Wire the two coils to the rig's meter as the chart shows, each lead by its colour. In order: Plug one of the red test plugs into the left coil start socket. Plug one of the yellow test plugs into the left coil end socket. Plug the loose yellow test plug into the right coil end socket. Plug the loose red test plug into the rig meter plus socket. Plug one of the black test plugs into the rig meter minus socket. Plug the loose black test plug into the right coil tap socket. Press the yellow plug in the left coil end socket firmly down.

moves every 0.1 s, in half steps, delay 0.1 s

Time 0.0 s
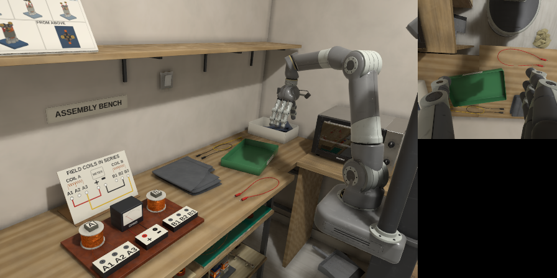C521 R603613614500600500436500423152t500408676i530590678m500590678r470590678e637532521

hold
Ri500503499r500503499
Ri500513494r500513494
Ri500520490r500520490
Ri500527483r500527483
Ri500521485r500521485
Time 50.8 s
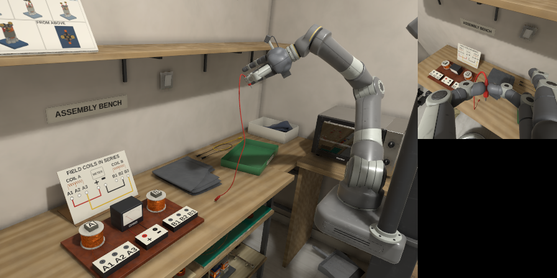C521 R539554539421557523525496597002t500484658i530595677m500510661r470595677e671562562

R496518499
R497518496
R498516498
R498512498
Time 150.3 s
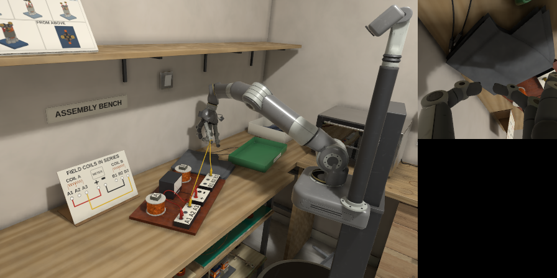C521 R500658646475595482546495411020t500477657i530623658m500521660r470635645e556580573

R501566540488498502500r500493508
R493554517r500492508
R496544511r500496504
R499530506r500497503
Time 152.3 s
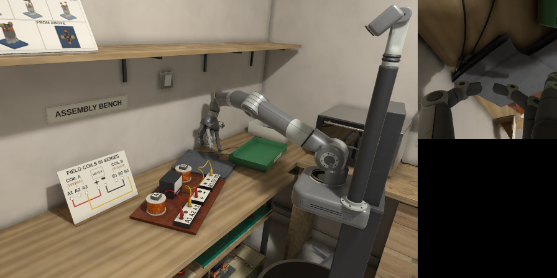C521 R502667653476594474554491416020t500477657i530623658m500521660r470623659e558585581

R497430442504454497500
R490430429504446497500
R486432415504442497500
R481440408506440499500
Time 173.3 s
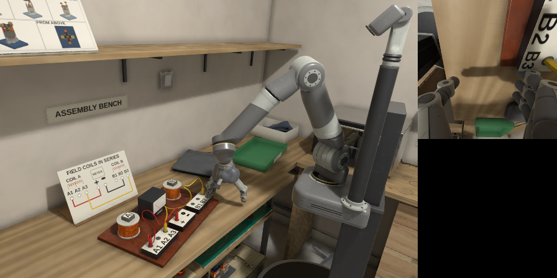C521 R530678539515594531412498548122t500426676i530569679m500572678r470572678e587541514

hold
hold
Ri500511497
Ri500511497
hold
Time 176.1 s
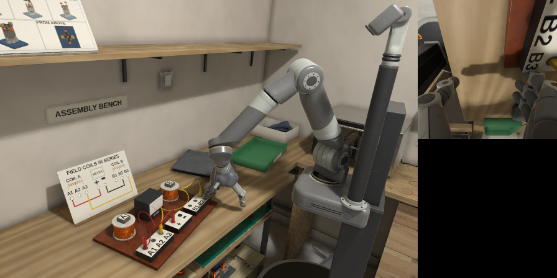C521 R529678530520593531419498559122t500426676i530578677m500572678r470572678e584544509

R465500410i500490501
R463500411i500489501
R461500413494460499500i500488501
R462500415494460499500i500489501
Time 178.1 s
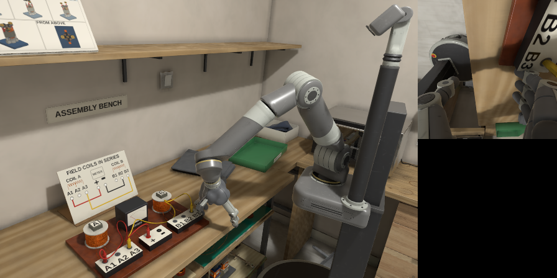C521 R519678499520593529423497564123t500426676i530565679m500572678r470572678e579552496

R498502502493482497500i500508498
R505502515495488495500i500509499
R508502523497494494500i500509499
R509500519499498496500i500504500
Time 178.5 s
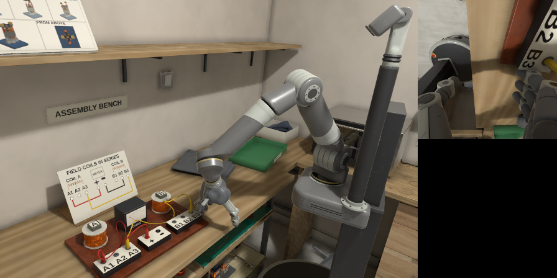C521 R520678500520594528421499561123t500426676i530572677m500572678r470572678e580550499

Ri500499501
R500500500500498500500i500497501
hold
R502500500
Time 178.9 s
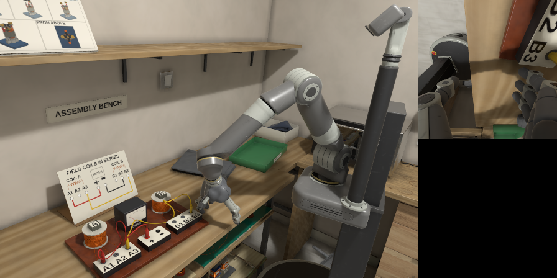C521 R521678502521594527421500561122t500426676i530573678m500572678r470572678e580550499

R502498502
R505494505
R509488517498502500500
R513482530498504500500
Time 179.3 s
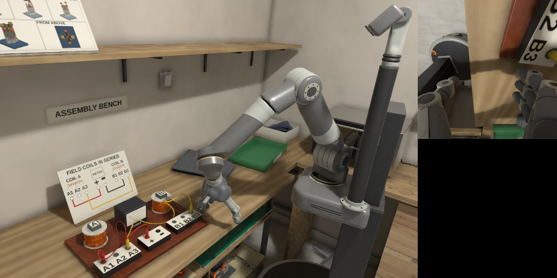C521 R521677503521594527421500561122t500426676i530572678m500572678r470572678e581548501

R516474546498508500500
R516468562496512501500
R515462579494516501500
R511460591492520499500
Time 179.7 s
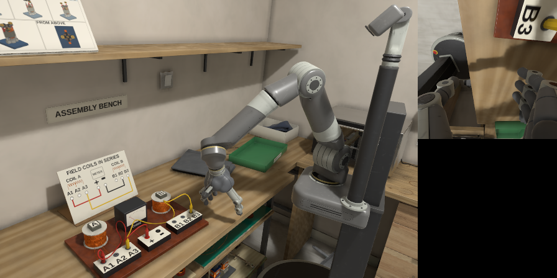C521 R525671515522595523426501567122t500426676i530572678m500572678r470572678e587542509

R504462601492522501500
R497466608492522501500
R494468610492524501500
R488472613494524501500
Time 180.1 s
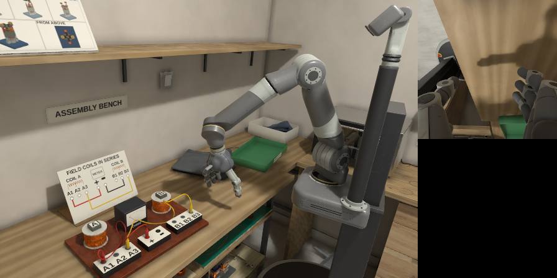C521 R525663537524596513438505578122t500426676i530572678m500572678r470572678e589539521

R486476614494524503500
R486480614492524503500
R486482614492524503500e474512537
R484484614493526505500e470516537
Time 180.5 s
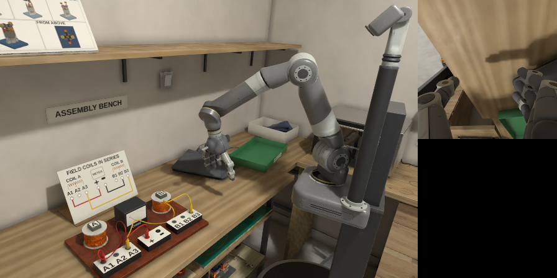C521 R522658563523597502454509588122t500426676i530572678m500572678r470572678e584540530

R484488614495528507500
R485490616495532507500
R486494616493534507500
R486498616493538509500
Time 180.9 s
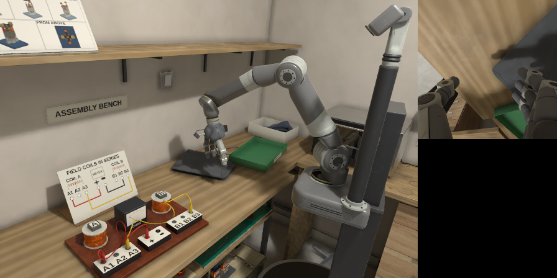C521 R519655588518598492475512596122t500426676i530572678m500572678r470572678e576546541

R486500616494540511500
R488504613494542513500
R488508613496542513500
R490512611496540511500
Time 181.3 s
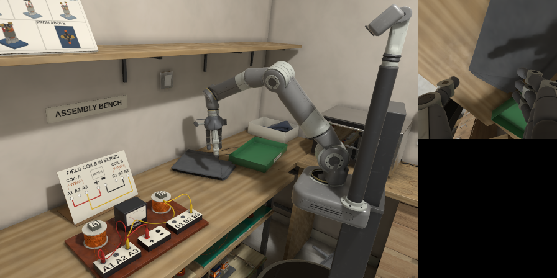C521 R516656613507598483505517598122t500426676i530572678m500572678r470572678e570554557

R489516605498536511500
R490520599500528510500
R492522586499520508500
R492522574501514504500
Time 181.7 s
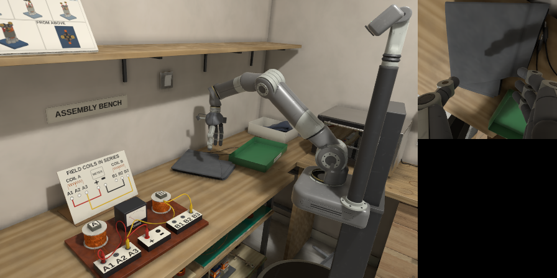C521 R513659637496598480527520594122t500426676i530572678m500572678r470572678e567565572

R493520558503508504500
R494516539
R496510527
R497508517500500500500
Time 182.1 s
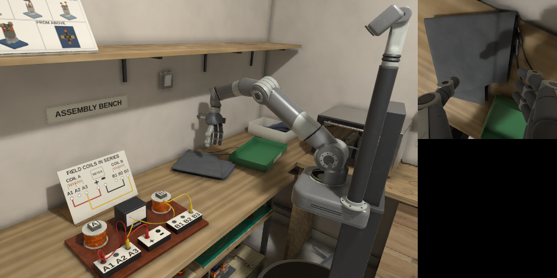C521 R512663648493598481531521593122t500426676i530572678m500572678r470572678e566572580

R499504506
hold
R500500500
hold
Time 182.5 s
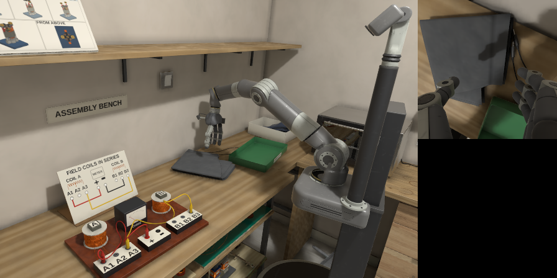C521 R512664650493598480531521593122t500426676i530572678m500572678r470572678e566573581

hold
R500504498
R500510498
R500522500
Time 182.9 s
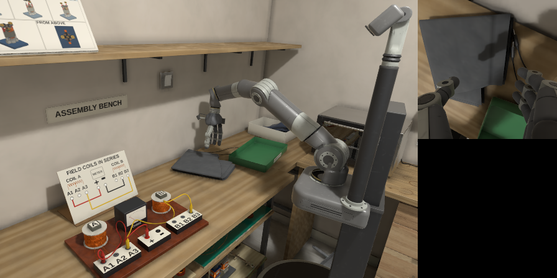C521 R512665650493598481531521593122t500426676i530572678m500572678r470572678e566574581

R500532500
R500538500
R500540498
R500538498
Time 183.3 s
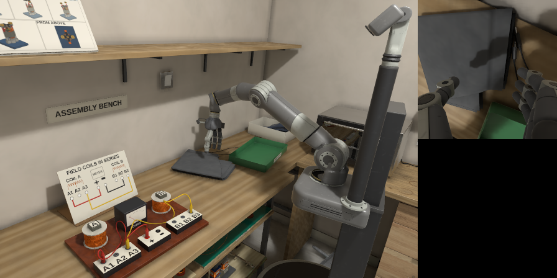C521 R512673650493598480531521593122t500426676i530572678m500572678r470572678e564576582

R497532496
R496524490500502500500
R495516485
R494508477500504500500e490492477
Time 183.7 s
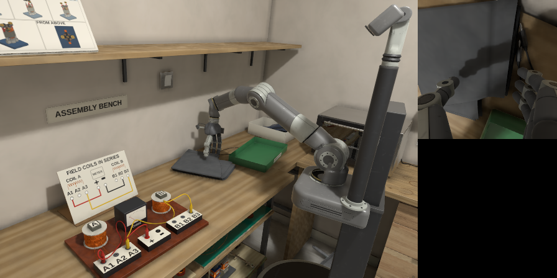C521 R511679648493598480532521592122t500426676i530572678m500572678r470572678e563578581

R495504468500508500500
R496500460502510500500
R494500450500512500500m500498500
R491500447498514500500r500498501
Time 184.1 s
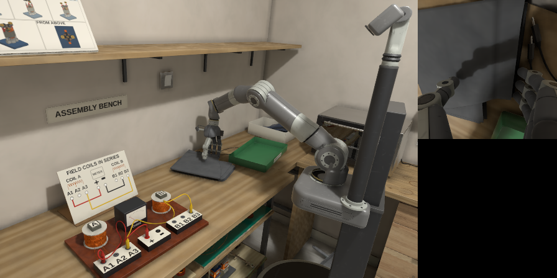C521 R510679639492598482539520590123t500426676i530572678m500573678r470573677e561573574

R492500449498514500500
R490500449500512500500m500497501r500497501
R485500448500512500500r500496501
R481500448498514500500r500495501
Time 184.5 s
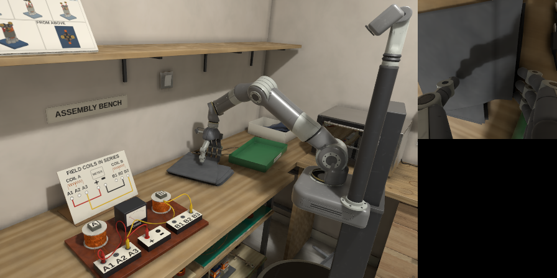C521 R507679628490598483548520586123t500426676i530572678m500573678r470574678e561568565

R482502450498514500500m500497500r500495501
R478500453500514500500m500497500r500495501
R476500453498514500500r500494501
R474502456498512500500
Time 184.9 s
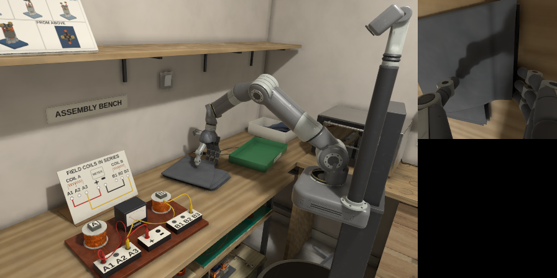C521 R503679618488598484557520580121t500426676i530572678m500571678r470573678e560565557

R475502461500510500500m500499500
R479500469498508502500r500494501
R487500480498506502500
R492502489m500501500r500494501
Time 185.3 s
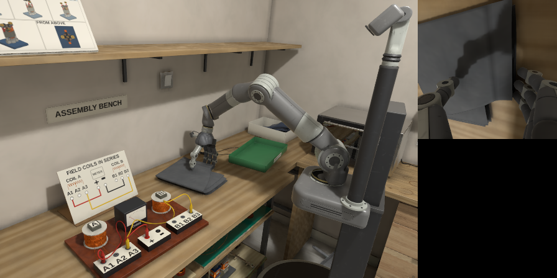C521 R499679612487598484562520576121t500426676i530572678m500570678r470573678e559564553

R495502495498502500500
Rr500493501
Rm500501500
R500500498
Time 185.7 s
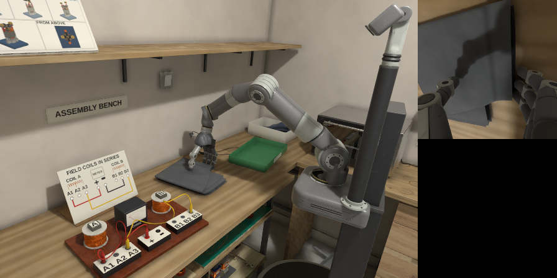C521 R498679611487598484562520576121t500426676i530572678m500571678r470572678e559564552

R500496500
R502492502
R511480506
R520466511500498500500
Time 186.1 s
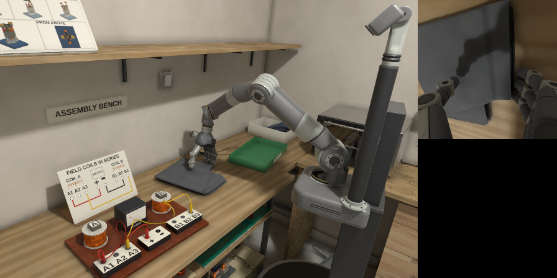C521 R499677611487598484562521576122t500426676i530572678m500571678r470567679e560563552

R533456517r500501500
R546452521500498500500r500504499
R563450524500496500500r500505499
R575452526500496500500
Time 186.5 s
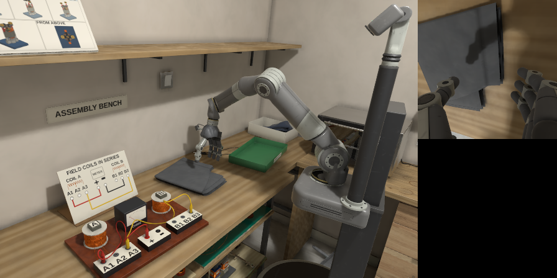C521 R509667616487598484560521577122t500426676i530572678m500571678r470570678e567555553

R585462527500496500500
R591474526500494498500e541470503
R593488525e535476506
R593500523498496498500e533480513
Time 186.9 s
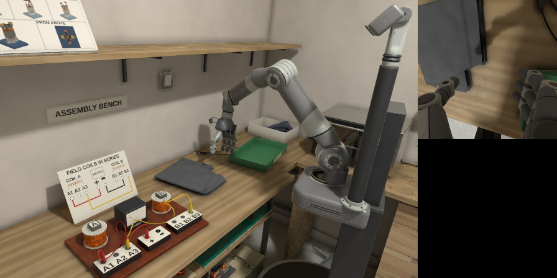C521 R529661621487598484558521579122t500426676i530572678m500571678r470571678e577548554

R585516523500496500500
R572532519500496500500
R553544512500496498500
R534550507
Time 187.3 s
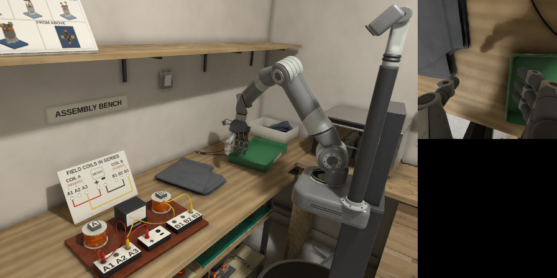C521 R545667625488598483555521581122t500426676i530572678m500571678r470571678e581546558

R516548501500498498500
R506540497
R497528492500496500500
R492516487
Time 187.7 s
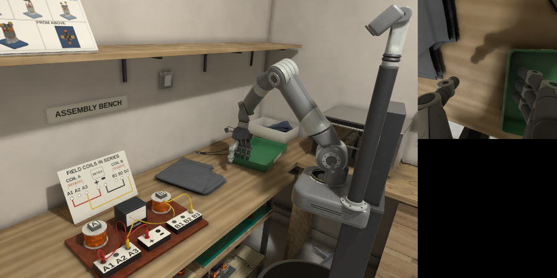C521 R547676625489598482553521582122t500426676i530572678m500571678r470571678e578549561

R487508482502496500500
R480502475502496500500
R475500470500496500500
R474500466500494500500
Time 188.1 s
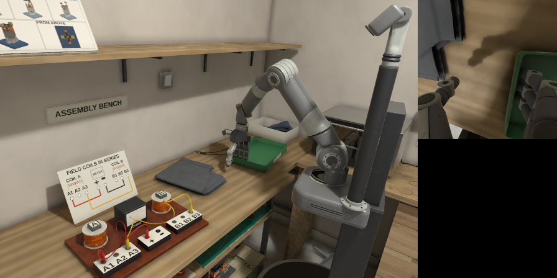C521 R543677620489598483551521584122t500426676i530572678m500572678r470572678e577549558

R472500466500494500500
R472498466500496500500
R477498471500496500500
R482498479
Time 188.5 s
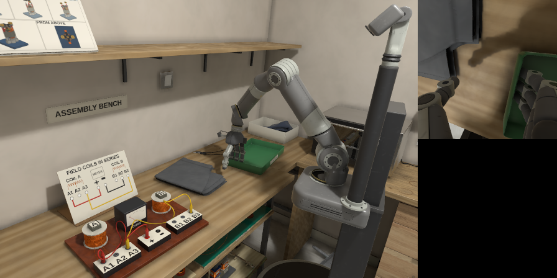C521 R538677612490598482548520585122t500426676i530572678m500572678r470572678e577548554

R490496487i500499500
R500492498
R507480505
R510466509498502500500
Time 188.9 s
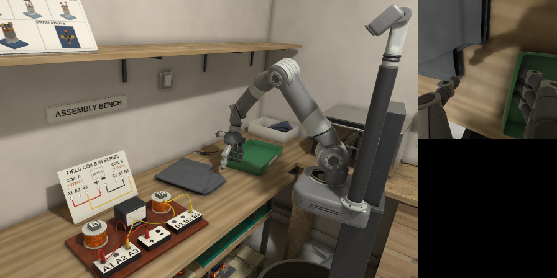C521 R537675611490598482548520586122t500426676i530572678m500572678r470572678e578547553

R508456509
R503452506500500500500
R500458502
R502470500
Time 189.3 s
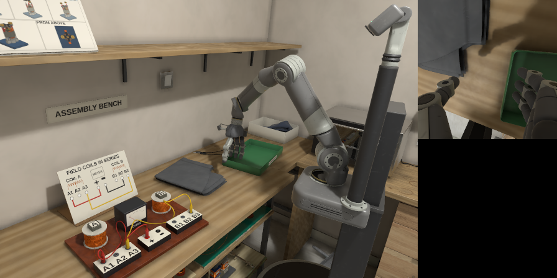C521 R538665612490598482548521585122t500426676i530571678m500572678r470572678e583543551

R502484502
hold
hold
hold
Rt500498500i500504500m500501500r500504500
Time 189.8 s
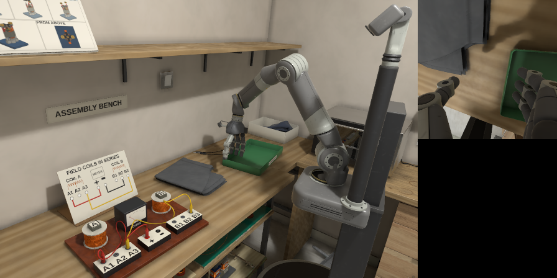C521 R538663613490598482548521585122t500426676i530571678m500572678r470572678e584543551

Rt500493501i500519497m500506501r500513498
Rt500489502i500537489m500513501r500532492
Rt500486500i500538486m500516500r500542484
Rt500492500i500533482m500512499r500533485
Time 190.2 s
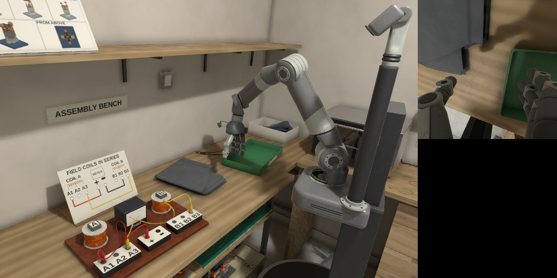C521 R538663613490598482548521585146t500415677i530605670m500585679r470603671e584543551

Rt500495500
Rt500495499i500510493r500508494
Rr500506495
Rt500498499m500498500r500505496
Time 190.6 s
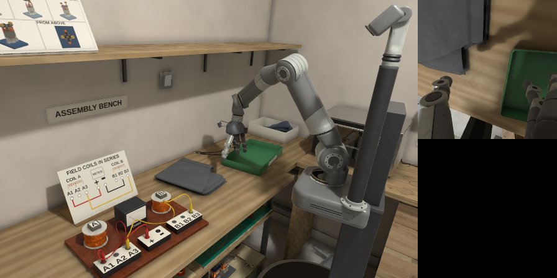C521 R538663613490598482548521585152t500409676i530625657m500591678r470622659e584543551

R498496500500502500500t500509499m500490500
R498492502500504500500t500511499m500487500
R497486507500508498500t500511499m500488500
R496480511499516496500t500509500m500488500
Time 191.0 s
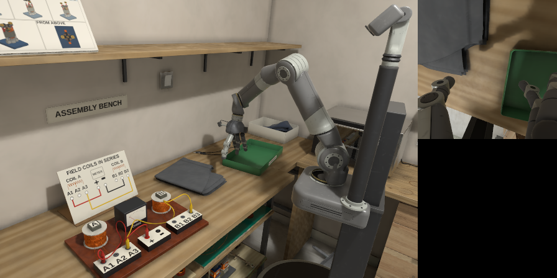C521 R538661613490598482551520583135t500419676i530625657m500577678r470625657e584542551

R494478515499524494500t500508500m500488500
R493474521499530492500t500507500m500488500
R490474526497536492500t500506500m500488500
R489480530497540492500t500507500m500488500e472518503
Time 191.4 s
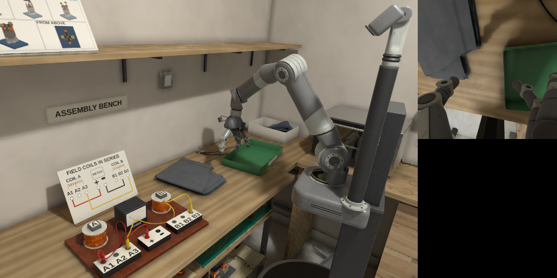C521 R536656618491598483570518569112t500427676i530625657m500563678r470625657e582544550

R487484533496542490500t500508500m500488500
R485488533494542491500t500509500m500488500
R488492536493542493500t500509500m500488495
R488496538493544493500t500509500m500488490
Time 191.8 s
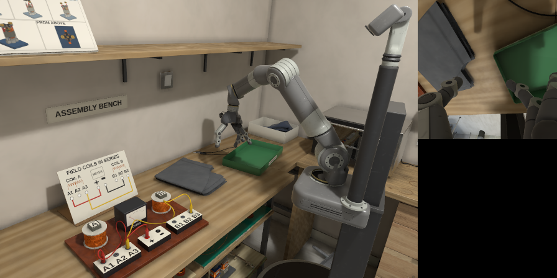C521 R533653626492598482590515542088t500436676i530625657m500547677r470625657e574549553

R486498537493542493500t500510499m500487483
R486500537493542493500t500510500m500489487
R488500538493542495500t500510500m500490493
R488502538493542497500t500512493m500490498
